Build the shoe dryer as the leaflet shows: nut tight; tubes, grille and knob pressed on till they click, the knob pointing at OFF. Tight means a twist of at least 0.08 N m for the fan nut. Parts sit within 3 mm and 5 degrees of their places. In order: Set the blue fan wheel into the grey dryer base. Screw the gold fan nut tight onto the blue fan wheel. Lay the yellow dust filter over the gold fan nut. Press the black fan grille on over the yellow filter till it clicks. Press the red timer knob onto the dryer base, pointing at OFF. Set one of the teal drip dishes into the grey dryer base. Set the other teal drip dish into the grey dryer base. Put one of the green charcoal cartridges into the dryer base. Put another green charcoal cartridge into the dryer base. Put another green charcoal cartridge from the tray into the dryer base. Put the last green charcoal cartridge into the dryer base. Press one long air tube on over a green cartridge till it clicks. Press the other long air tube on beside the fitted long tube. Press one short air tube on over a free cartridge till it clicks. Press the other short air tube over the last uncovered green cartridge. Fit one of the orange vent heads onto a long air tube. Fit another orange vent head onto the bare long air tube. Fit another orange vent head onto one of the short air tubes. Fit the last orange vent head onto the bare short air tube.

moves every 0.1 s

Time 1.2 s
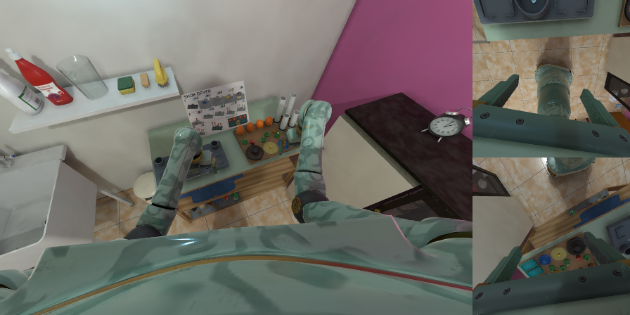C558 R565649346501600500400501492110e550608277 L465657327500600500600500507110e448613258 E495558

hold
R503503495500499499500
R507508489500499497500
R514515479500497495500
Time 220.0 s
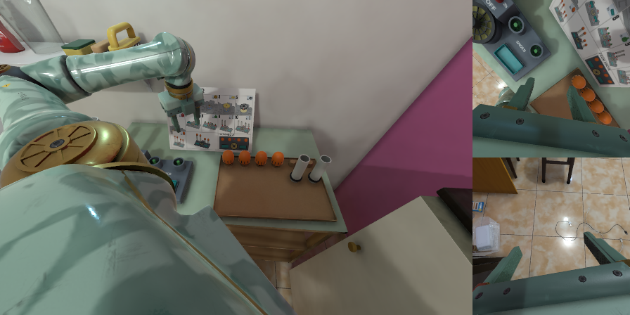C549 R525725099496580441403484485110e521614160 L465589361491599514582500557059e403542328 E550549

L555507495498517498500
L555507496498517498500
L555507496498517498500
L555508496498517499500
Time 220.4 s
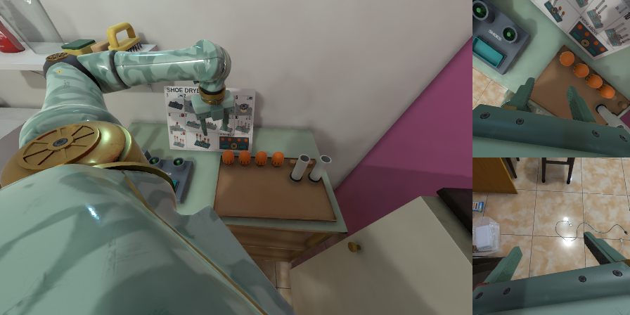C549 R525725099496580441403484485110e521614160 L488592359495599512594500535059e419542343 E550549

L554508496498517499500
L554509496497517499500e548500523
L554510496497517499500
L554510496498518499500
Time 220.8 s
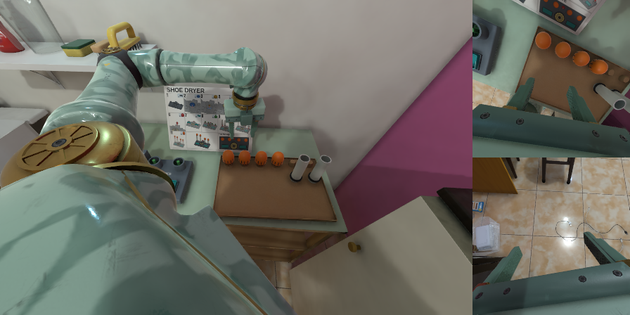C549 R525724099496580441403484485110e521614160 L511596357498600509599501511059e440542352 E550549

L554510495498517499500
L554510496498517499500
L554511496498517499500
L554512496498517500500
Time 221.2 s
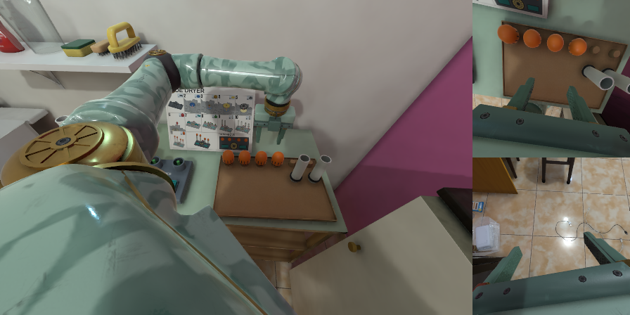C549 R525724099496580441403484485110e521614160 L533600355500600506599501486059e461545356 E550549

L554512496498517500500
L553512497498517500500
L552513497498516499500
L548516497499515499500
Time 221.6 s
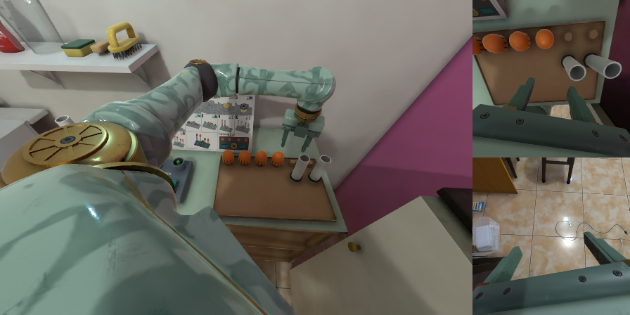C549 R525724099496580441403484485110e521614160 L555606352500600502593501462059e483550353 E550549

L540517498499513499500
L526517499500509499500
L513514501500504499500
L504508502
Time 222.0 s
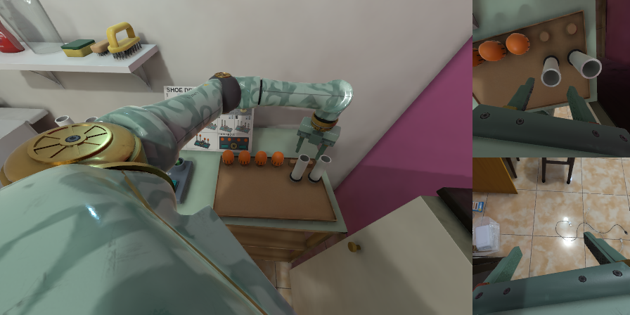C549 R525724099496580441403484485110e521614161 L567613351500600500587500450059e495555348 E550549

hold
hold
L499507503500500501500
L499515504
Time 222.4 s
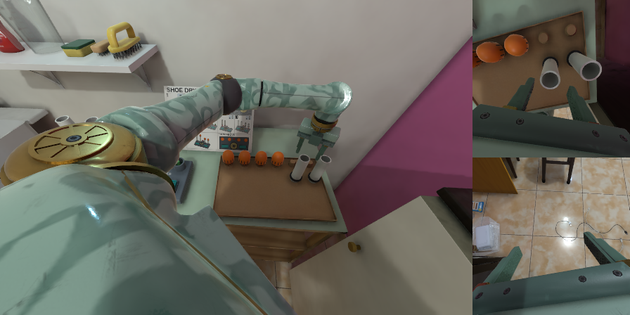C549 R525724099496580441403484485110e521614161 L568613352501600500587499450059e495556348 E550549

L499522503
L499524501
L499525500
L500525500
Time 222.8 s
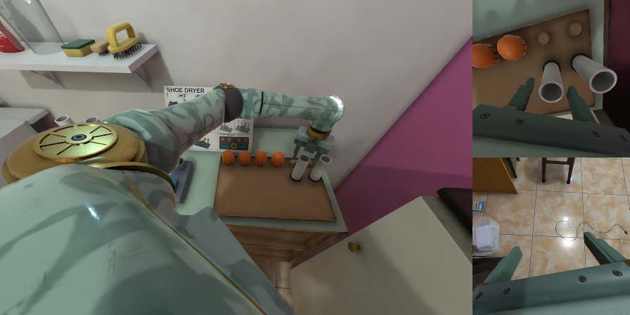C549 R525724099496580441403484485110e521614161 L567624353500600500587500450059e496561346 E550549

L500523500
L500519499
L500510500
hold
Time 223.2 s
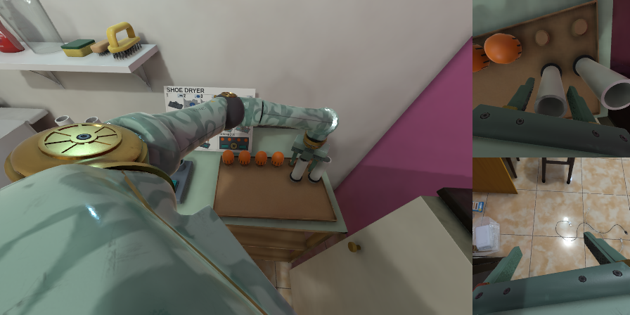C549 R525724099496580441403484485110e521614160 L567632353500600500587500450059e497565345 E550549

hold
L500499500500500500460
L500500500500500500460
L500500500500500500460
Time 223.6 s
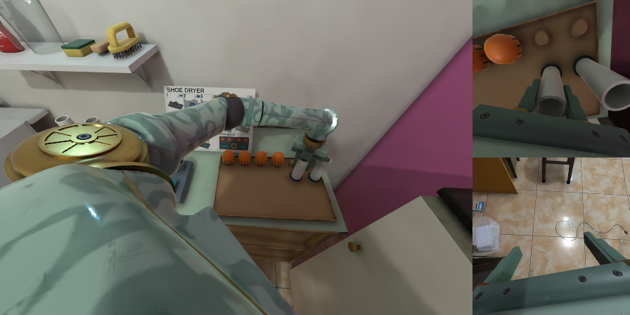C549 R525724099496580441403484485110e521614161 L567632353500600500587500450039e497565345 E550549

L499500500500500500490
L500500500500500500490
L500500500500500500490
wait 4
L500491500
L499481500
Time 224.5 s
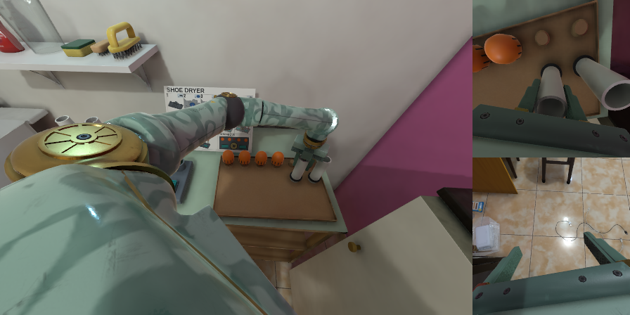C549 R525724099496580441403484485110e521614160 L567631353500600500587500450039e497564345 E550549

L498471500
L494467500500499500500
L477472501500497501500
L458481504500495501500
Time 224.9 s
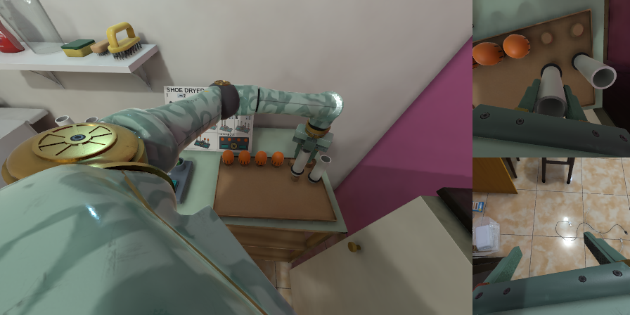C549 R525725099496580441403484485110e520614161 L563619353500600501588501452039e491558349 E550549

L447487505500493501500
L444488505500493502500
L444489504500493502500
L444490504500493502500
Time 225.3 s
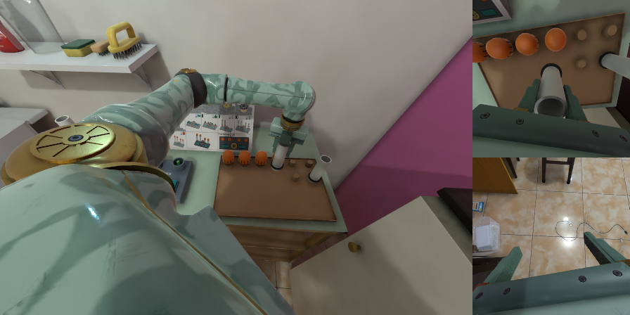C549 R525724099496580441403484485110e521614161 L541614355499600502592502460039e470554355 E550549

L444491504500492502500
L444491504500492502500
L444491504500493502500
L444492505500493502500
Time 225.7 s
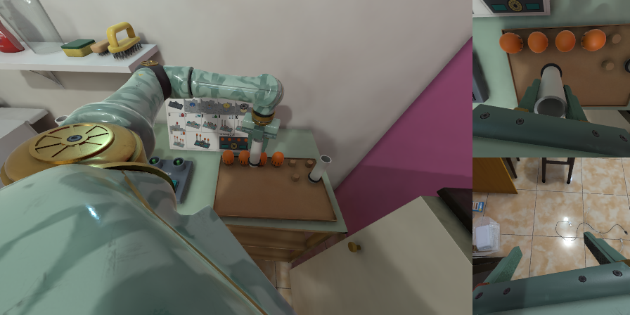C549 R525724099496580441403484485110e521614160 L519610357497600502595504470039e448550354 E550549

L444493505500493502500
L443494504500492502500
L443494504500492502500
L444495504499492502500
